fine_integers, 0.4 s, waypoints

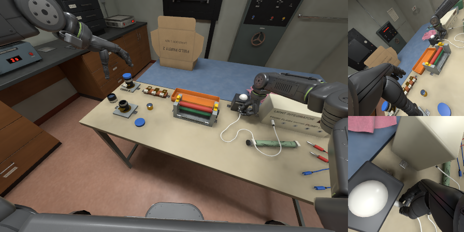R 602 -362 43, 19 54 -82, -43 -71 -56, 5, tips 10 28 105, 21 45 106, 5 46 105, -8 35 47, -18 35 43. L 526 216 317, 4 -8 -100, -78 61 -8, 81, tips 13 10 103, 18 -89 104, 3 -90 105, -11 -90 102, -24 -88 86. Base. Camera 132 3 521, 66 3 -75, 4 -100 0
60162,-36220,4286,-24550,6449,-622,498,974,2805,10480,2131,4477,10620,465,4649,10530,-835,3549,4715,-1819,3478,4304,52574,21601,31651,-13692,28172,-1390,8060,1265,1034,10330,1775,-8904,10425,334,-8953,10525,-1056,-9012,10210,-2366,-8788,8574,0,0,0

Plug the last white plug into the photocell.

60507,-36280,4371,-24557,6445,-686,0,1367,4603,9889,1799,3490,10230,485,4019,10216,-849,3476,4771,-1788,3480,4306,52583,21602,31641,-13693,28178,-1384,8060,1265,1034,10330,1775,-8904,10425,334,-8953,10525,-1056,-9012,10210,-2366,-8788,8574,-6,1,-2
